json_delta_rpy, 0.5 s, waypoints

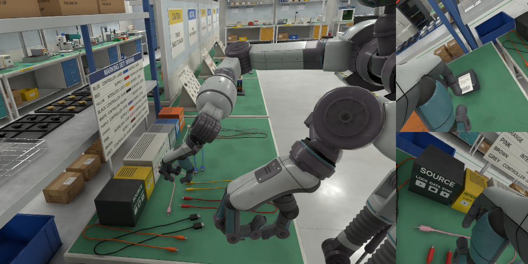R 719 6 89, -2 0 -100, 97 -23 -1, 10, tips 24 36 133, 26 80 136, 9 54 92. L 467 493 309, 0 1 -100, -98 -18 0, 10, tips 24 -37 133, 26 -80 135, 9 -54 93. Base. Camera 495 863 675, 14 -90 -40, -99 -14 -5

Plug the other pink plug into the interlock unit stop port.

{"right": {"position": {"x": 23.1, "y": 48.9, "z": -62.8}, "rotation": {"roll": 0.3, "pitch": -0.5, "yaw": -0.5}, "thumb": {"thumb_x": -0.1, "thumb_y": -0.8, "thumb_z": -0.2}, "index": {"index_x": -0.3, "index_y": 0.8, "index_z": -0.3}, "middle": {"middle_x": 0.0, "middle_y": 0.0, "middle_z": 0.1}}, "left": {"position": {"x": -0.1, "y": 0.0, "z": 0.1}, "rotation": {"roll": -0.1, "pitch": -0.1, "yaw": 0.0}, "thumb": {"thumb_x": 0.0, "thumb_y": 0.2, "thumb_z": 0.0}, "index": {"index_x": 0.0, "index_y": -0.1, "index_z": 0.0}, "middle": {"middle_x": 0.0, "middle_y": 0.0, "middle_z": 0.1}}, "base": {"forward": 0.0, "left": 0.1, "turn_left": 0.0}}
